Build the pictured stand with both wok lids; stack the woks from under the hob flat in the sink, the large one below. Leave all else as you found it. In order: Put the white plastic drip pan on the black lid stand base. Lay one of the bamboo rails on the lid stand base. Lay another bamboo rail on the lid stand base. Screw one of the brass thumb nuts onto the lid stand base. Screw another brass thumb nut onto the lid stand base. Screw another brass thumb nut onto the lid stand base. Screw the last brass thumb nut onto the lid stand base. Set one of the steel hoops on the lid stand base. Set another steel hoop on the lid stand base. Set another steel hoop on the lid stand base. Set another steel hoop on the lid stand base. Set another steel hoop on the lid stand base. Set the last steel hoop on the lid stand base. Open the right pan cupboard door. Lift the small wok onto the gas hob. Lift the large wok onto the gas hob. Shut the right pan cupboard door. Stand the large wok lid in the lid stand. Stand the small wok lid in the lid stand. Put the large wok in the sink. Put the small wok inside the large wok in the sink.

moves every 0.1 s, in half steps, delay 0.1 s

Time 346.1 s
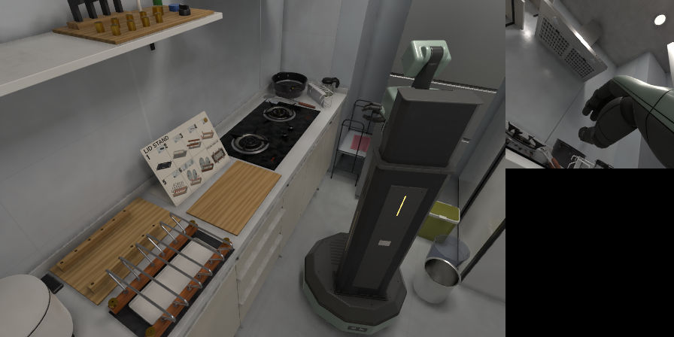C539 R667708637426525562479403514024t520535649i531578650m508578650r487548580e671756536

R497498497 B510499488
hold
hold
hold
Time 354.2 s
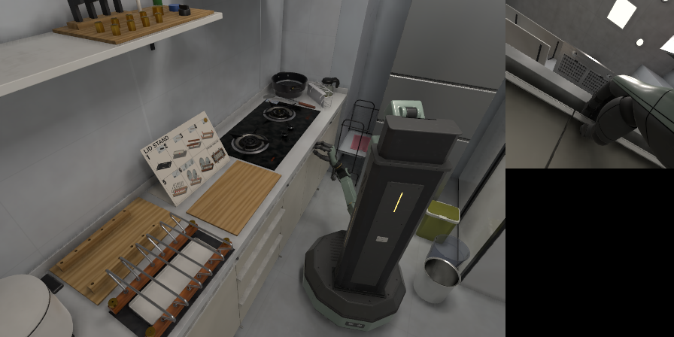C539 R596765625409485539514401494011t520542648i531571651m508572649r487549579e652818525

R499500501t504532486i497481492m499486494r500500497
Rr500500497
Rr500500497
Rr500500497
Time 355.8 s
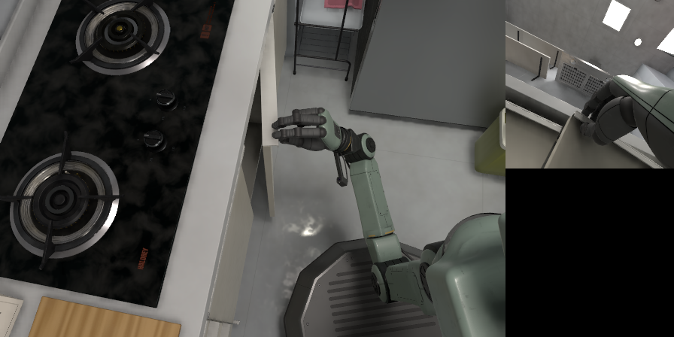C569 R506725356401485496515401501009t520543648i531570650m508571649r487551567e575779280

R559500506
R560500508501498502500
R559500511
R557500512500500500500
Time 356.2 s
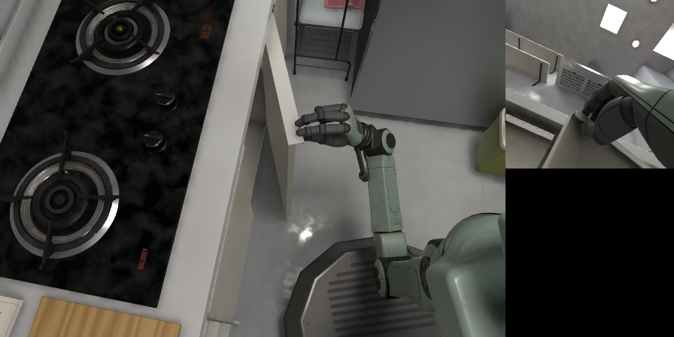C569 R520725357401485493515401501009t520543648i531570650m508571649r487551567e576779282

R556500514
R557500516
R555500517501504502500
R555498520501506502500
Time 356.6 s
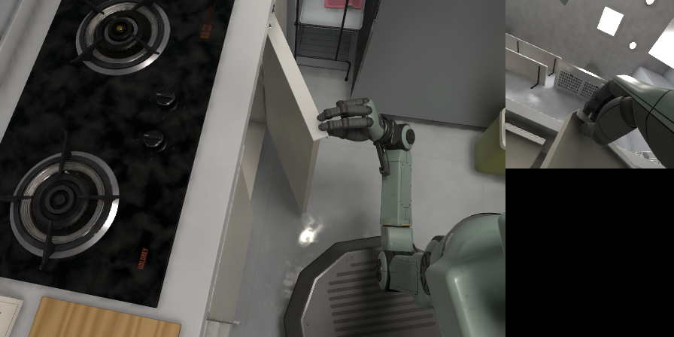C569 R532725361401485492515401502009t521543648i531570650m508571649r487551567e578779285

R553498521502506499500
R554500522502506499500
R540500518500506500500t502532486i496481493r500501500
hold
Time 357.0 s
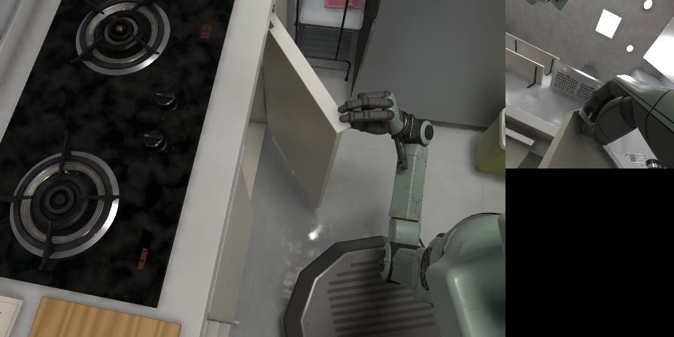C569 R544725366401485496515401501009t521542648i531570650m508570649r487551567e580778289

R502500499
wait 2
Rt500517494i499490497m500493497
R500498500t500501500i500499500m500499500
Rt500499500i500501500m500501500
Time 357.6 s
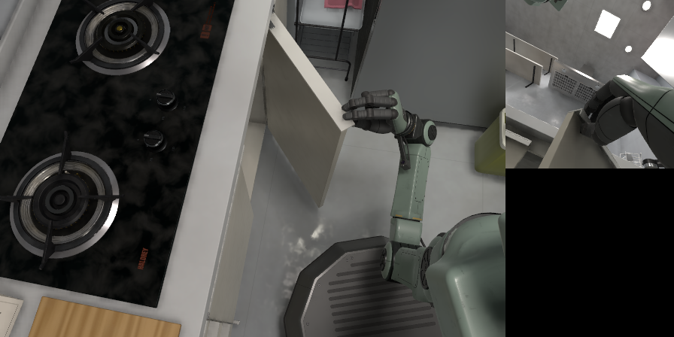C569 R545725366401485497515401501009t521542648i531570650m508570649r487552567e581778289

hold
Rt500500499i500501500m500501500
Ri500501500m500502500
Rt500497500i499504500m500504500
Rt500497500
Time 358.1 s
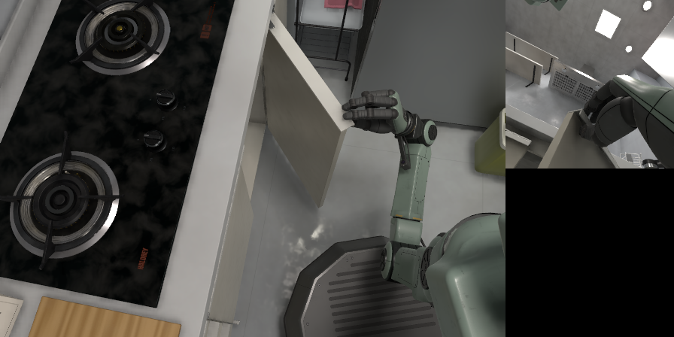C569 R545725366401485497515401500014t520539648i531572651m508572649r487552567e581778290

Ri500503500m500501500
Rm500499500
Rt501500500
Rt500501500
R515502499
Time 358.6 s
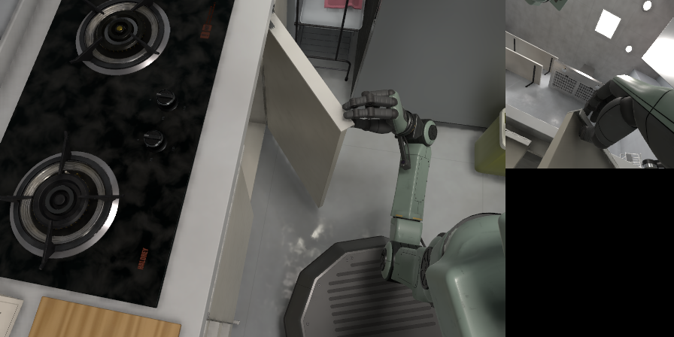C569 R545725366401485497515401500020t520536648i531576651m508574649r487552567e581778290

R539506498
R555504486504506496500t500499500m500501500r500498505
R555494462507516487500t499499500r500499506
R537486444511524481500i500500499m500502500r500499506
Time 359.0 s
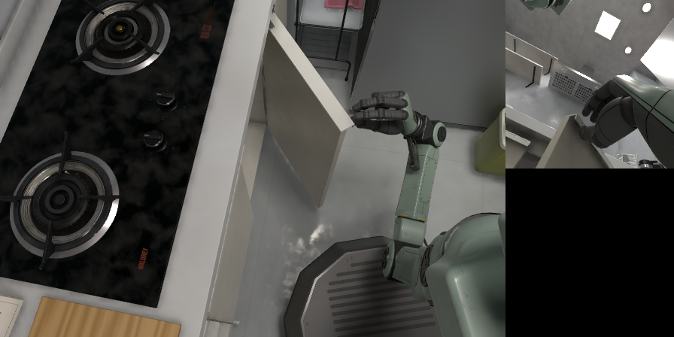C569 R552726365401487499513401499019t520537648i531576651m508574649r487551568e582778289

R512482434513526478500m501501501r500499506
R483482435513524476500r500499505
R454484438512522474500r500498505
R429488448513520473500r500499503
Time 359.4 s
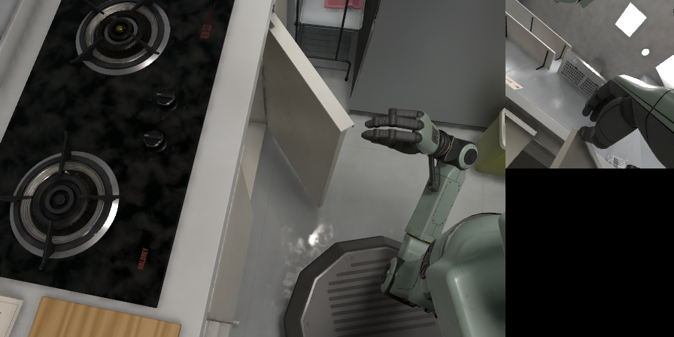C569 R556723352402503518495401489021t520536648i531576650m508576650r487549577e580779277

R412492459513518473500
R403496475513516473500
R398502488513516471500
R400508501510514475500
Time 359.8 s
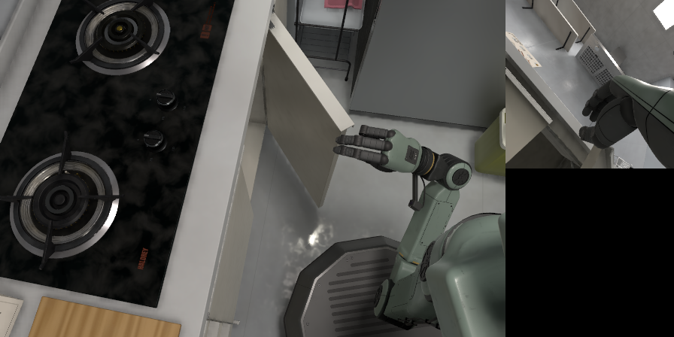C569 R538722344408521533472406482021t520536648i531576650m509575650r487548580e575780264

R406512513507512479500
R412516521504514482500
R419520527502516486500
R423522529500518487500
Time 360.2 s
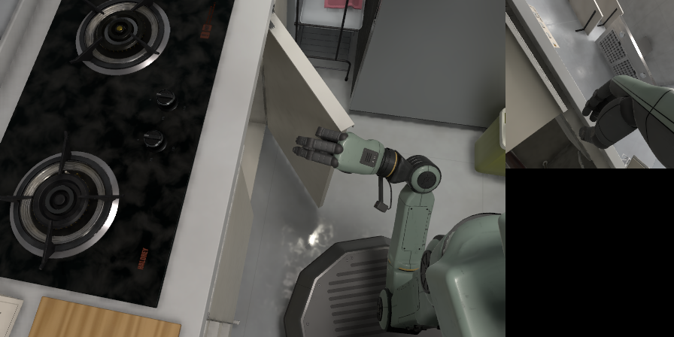C569 R517725347417534545454413481021t520536648i531576650m509575650r487548580e576779261

R433522536495524489500
R446524540492528493500
R459522543491528496500
R471520541491530496500
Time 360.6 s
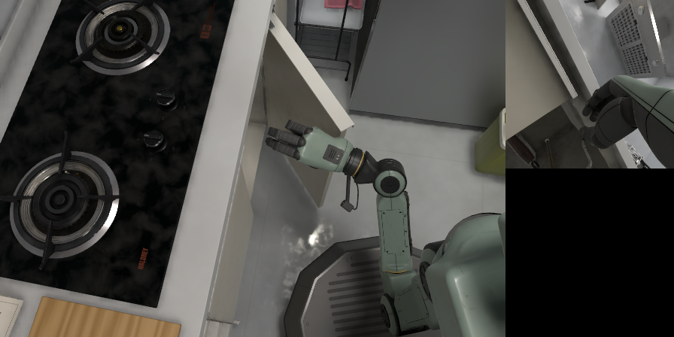C569 R503730355429543557444417493021t520536648i531576650m509575650r487548580e579779261

R481518538492530497500
R487514533493528499500
R492512529495528498500
R496512524496528497500
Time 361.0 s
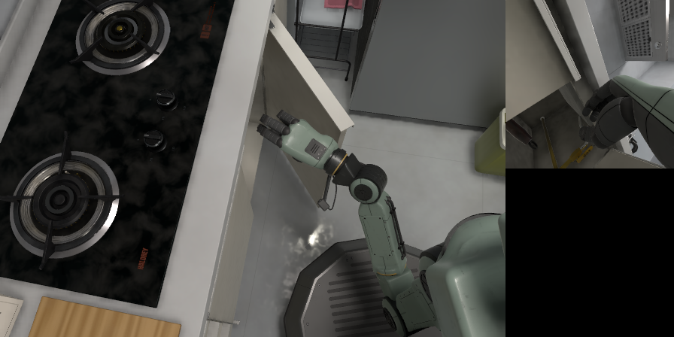C569 R500734364444548567443419510021t520536648i531576650m509575650r487548580e581779262

R499510521498526496500
R502508517498524496500
R504506513500524496500
R505506511500524496500
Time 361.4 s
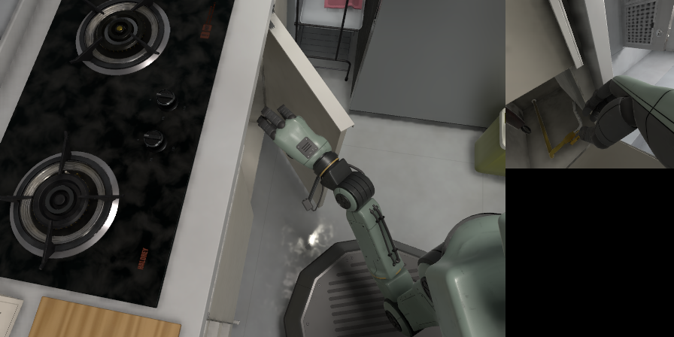C569 R500736369460551576444421524021t520536648i531576650m509575650r487548580e582779262

R509504509500524496500
R513502507500526496500
R515502504501526497500
R518498500503528496500
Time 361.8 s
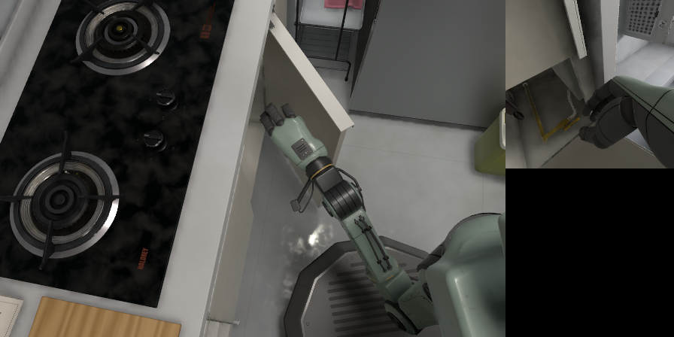C569 R503737371476552582447422534021t520536648i531576650m509575650r487548580e583779263

R521498498500530496500
R524494495498532496500
R529492490499536498500
R531490487502538499500
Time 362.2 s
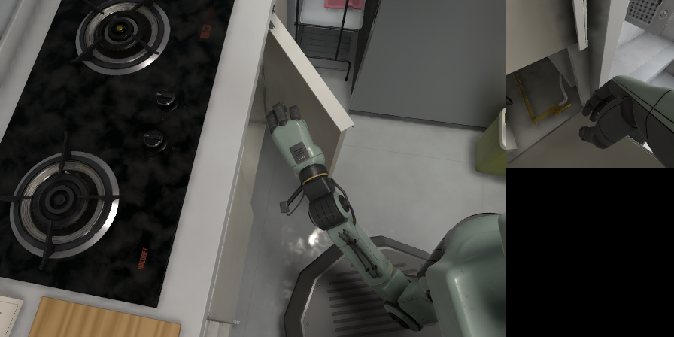C569 R509737371495553585454423545021t520536648i531576650m509575650r487548580e582780266

R532490484502538499500
R531490482500540500500
R531492482500540500500
R529492481500538500500
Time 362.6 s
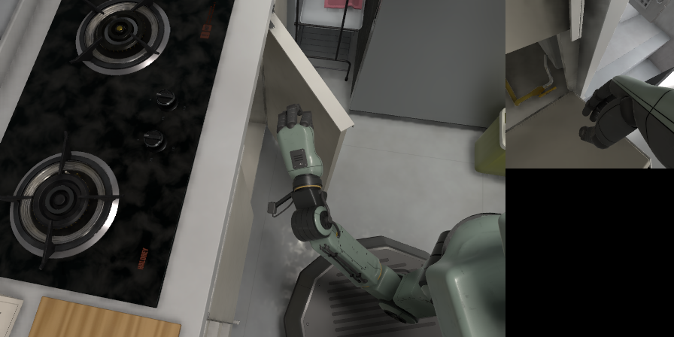C569 R517734367519552583469422555021t520536648i531576650m509575650r487548580e578780269

R529492481500538500500
R528492484500538500500
R526492485500536500500
R530494494499530498500
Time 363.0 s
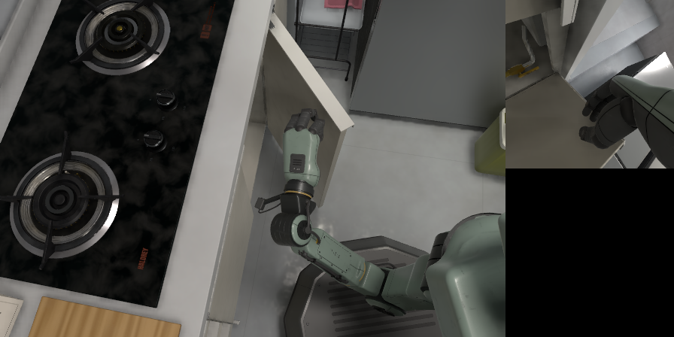C569 R524732363541551575487421561021t520536648i531576650m509575650r487548580e570779273

R538498508500522496500
R550500524500522496500
R562502534499530494500
R570500541500536496500m499501500
